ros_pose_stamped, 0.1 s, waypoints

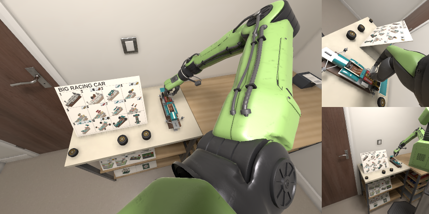R 468 -399 150, 15 -9 -98, 43 90 -2, 12, tips 15 29 124, 15 66 125, 7 45 63, -10 43 56. Base. Head -38 52. Camera 109 -46 669, 48 -38 -79, -61 -79 0
pose: {position: {x: 0.4685, y: -0.3989, z: 0.1503}, orientation: {x: 0.219, y: 0.972, z: -0.027, w: 0.083}}
gripper: {position: 0.0116}
thumb: {thumb_x: 0.0145, thumb_y: 0.0291, thumb_z: 0.1241}
index: {index_x: 0.0147, index_y: 0.0665, index_z: 0.1255}
middle: {middle_x: 0.0068, middle_y: 0.0450, middle_z: 0.0626}
ring: {ring_x: -0.0102, ring_y: 0.0430, ring_z: 0.0558}
base: {forward: 0.0000, left: 0.0000, turn_left: 0.000}
head: {pan: -0.662, tilt: 0.909}

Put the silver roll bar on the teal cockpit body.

pose: {position: {x: 0.4684, y: -0.3998, z: 0.1308}, orientation: {x: 0.218, y: 0.972, z: -0.026, w: 0.083}}
gripper: {position: 0.0000}
thumb: {thumb_x: 0.0148, thumb_y: 0.0378, thumb_z: 0.1224}
index: {index_x: 0.0162, index_y: 0.0571, index_z: 0.1235}
head: {pan: -0.656, tilt: 0.909}
